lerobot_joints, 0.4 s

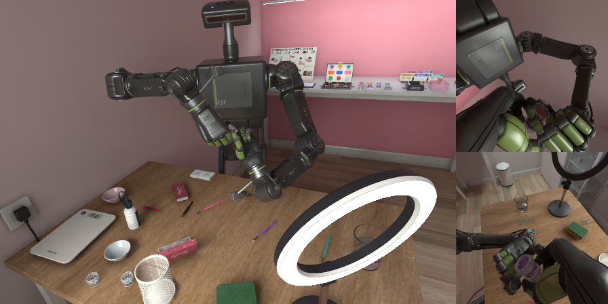R joints 103 28 -91 91 114 -67 42, 443 11 280, -55 24 -80, 77 52 -37, 0, tips 17 32 123, 18 49 123, 6 46 61, -10 43 56, -22 42 51. L joints 43 16 -52 67 4 97 -49, 447 22 319, 19 -32 93, 95 30 -9, 30, tips 15 -15 124, 15 -76 125, 6 -44 75, -10 -41 65, -21 -39 60. Torso joints 372. Base. Camera 1202 111 621, -89 -12 -45, -10 99 -8
{"right_j1.pos": 102.5, "right_j2.pos": 28.3, "right_j3.pos": -91.0, "right_j4.pos": 91.1, "right_j5.pos": 113.7, "right_j6.pos": -67.3, "right_j7.pos": 42.5, "right_grip.pos": 0, "right_thumb_x.pos": 16.7, "right_thumb_y.pos": 32.4, "right_thumb_z.pos": 122.5, "right_index_x.pos": 17.8, "right_index_y.pos": 49.2, "right_index_z.pos": 122.8, "right_middle_x.pos": 6.3, "right_middle_y.pos": 46.4, "right_middle_z.pos": 61.4, "right_ring_x.pos": -10.0, "right_ring_y.pos": 43.2, "right_ring_z.pos": 55.9, "right_little_x.pos": -22.4, "right_little_y.pos": 41.8, "right_little_z.pos": 50.9, "left_j1.pos": 42.9, "left_j2.pos": 15.8, "left_j3.pos": -51.8, "left_j4.pos": 66.7, "left_j5.pos": 3.9, "left_j6.pos": 96.6, "left_j7.pos": -48.8, "left_grip.pos": 31, "left_thumb_x.pos": 14.9, "left_thumb_y.pos": -15.2, "left_thumb_z.pos": 124.3, "left_index_x.pos": 14.8, "left_index_y.pos": -76.1, "left_index_z.pos": 125.2, "left_middle_x.pos": 6.1, "left_middle_y.pos": -43.5, "left_middle_z.pos": 74.7, "left_ring_x.pos": -9.8, "left_ring_y.pos": -40.7, "left_ring_z.pos": 64.8, "left_little_x.pos": -21.5, "left_little_y.pos": -39.3, "left_little_z.pos": 59.8, "t1.pos": 372.3, "forward.pos": 0.0, "left.pos": 0.0, "turn_left.pos": 0.0}

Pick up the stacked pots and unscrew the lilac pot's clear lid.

{"right_j1.pos": 102.5, "right_j2.pos": 28.3, "right_j3.pos": -91.0, "right_j4.pos": 91.0, "right_j5.pos": 113.7, "right_j6.pos": -67.3, "right_j7.pos": 42.4, "right_grip.pos": 0, "right_thumb_x.pos": 18.5, "right_thumb_y.pos": 59.5, "right_thumb_z.pos": 111.5, "right_index_x.pos": 21.7, "right_index_y.pos": 25.4, "right_index_z.pos": 109.7, "right_middle_x.pos": 6.3, "right_middle_y.pos": 45.5, "right_middle_z.pos": 62.5, "right_ring_x.pos": -10.1, "right_ring_y.pos": 43.4, "right_ring_z.pos": 55.7, "right_little_x.pos": -22.1, "right_little_y.pos": 41.8, "right_little_z.pos": 50.8, "left_j1.pos": 43.2, "left_j2.pos": 18.3, "left_j3.pos": -53.2, "left_j4.pos": 68.4, "left_j5.pos": 3.9, "left_j6.pos": 93.8, "left_j7.pos": -44.7, "left_grip.pos": 26, "left_thumb_x.pos": 15.2, "left_thumb_y.pos": -19.5, "left_thumb_z.pos": 124.3, "left_index_x.pos": 14.8, "left_index_y.pos": -75.1, "left_index_z.pos": 125.4, "left_middle_x.pos": 6.1, "left_middle_y.pos": -43.6, "left_middle_z.pos": 74.6, "left_ring_x.pos": -9.8, "left_ring_y.pos": -40.7, "left_ring_z.pos": 65.8, "left_little_x.pos": -21.2, "left_little_y.pos": -39.4, "left_little_z.pos": 59.9, "t1.pos": 372.3, "forward.pos": 0.1, "left.pos": 0.0, "turn_left.pos": 0.0}
